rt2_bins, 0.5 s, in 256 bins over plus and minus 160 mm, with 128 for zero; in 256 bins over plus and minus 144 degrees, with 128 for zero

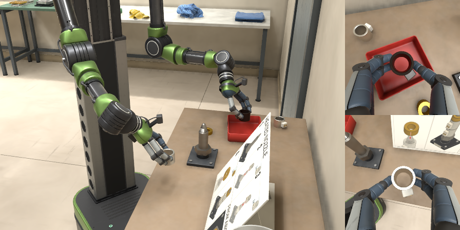R 677 -105 118, 34 54 -77, 85 -53 0, 38, tips 0 -26 144, 12 28 147, -12 29 146. L 553 344 91, 56 23 -80, 39 -92 1, 38, tips 0 27 144, 12 -28 146, -12 -28 146. Base. Camera 1539 -621 765, -76 47 -45, 54 84 -1

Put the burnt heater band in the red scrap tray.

0 128 128 128 128 128 128 208 128 127 129 128 128 127 128 128 128 128 128 128 128 128 128 208 128 128 128 128 128 128 128 128 128 128 128 128
